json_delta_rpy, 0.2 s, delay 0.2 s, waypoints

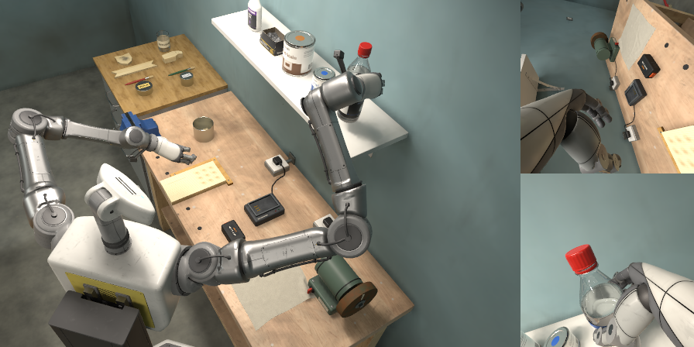R 609 -510 822, 75 32 -58, 39 -92 -1, 59, tips 13 15 134, 25 89 135, 7 92 135, -11 90 131. L 653 74 311, 73 -21 -65, 30 95 4, 55, tips 13 -15 134, 25 -86 135, 7 -86 135, -11 -44 71. Camera -466 -483 1566, 65 14 -74, 25 -97 3

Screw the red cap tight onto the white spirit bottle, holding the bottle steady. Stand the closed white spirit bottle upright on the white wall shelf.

{"right": {"position": {"x": 5.4, "y": -6.4, "z": -10.5}, "rotation": {"roll": -0.3, "pitch": -0.3, "yaw": -0.7}, "grip": 0.44, "thumb": {"thumb_x": -4.0, "thumb_y": 31.0, "thumb_z": -7.0}, "index": {"index_x": -1.7, "index_y": -15.4, "index_z": -2.0}, "middle": {"middle_x": 0.5, "middle_y": -11.0, "middle_z": -2.2}, "ring": {"ring_x": -0.3, "ring_y": -5.3, "ring_z": -0.9}}, "left": {"position": {"x": -1.7, "y": 0.3, "z": 0.9}, "rotation": {"roll": -0.1, "pitch": -0.2, "yaw": 0.0}, "thumb": {"thumb_x": 0.4, "thumb_y": -0.8, "thumb_z": 0.0}, "index": {"index_x": -0.7, "index_y": 0.2, "index_z": -0.2}, "middle": {"middle_x": -0.5, "middle_y": 0.4, "middle_z": -0.1}, "ring": {"ring_x": 0.0, "ring_y": 0.0, "ring_z": 0.1}}}
